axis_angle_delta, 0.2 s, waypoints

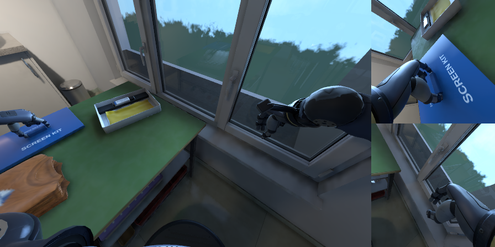R 460 -210 152, 0 0 -100, 100 0 0, 22, tips 15 28 124, 23 66 125, 6 66 126, -10 40 66, -22 39 59. L 430 745 38, 9 18 -98, -85 52 1, 44, tips 15 -8 125, 15 -87 126, 6 -45 62, -10 -42 56, -22 -41 51. Base. Camera 130 12 501, 68 9 -72, 14 -99 0

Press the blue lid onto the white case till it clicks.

right position: 0.0 -0.1 0.0; rotation: 0.73 -0.19 0.66 0.2; gripper: 2.3; thumb: 0.0 -0.1 0.1; index: 0.1 0.1 0.1; middle: 0.0 0.0 0.0; ring: 0.0 0.0 0.0; little: 0.0 0.0 0.0
left position: 0.0 0.0 3.2; rotation: 0.86 -0.40 0.32 0.1; gripper: 2.9; thumb: 0.1 -1.9 -0.1; index: 0.1 1.7 -0.1; middle: 0.0 0.0 0.0; ring: 0.0 0.0 0.0; little: 0.0 0.0 0.0
base: 0.0 0.0 0.0
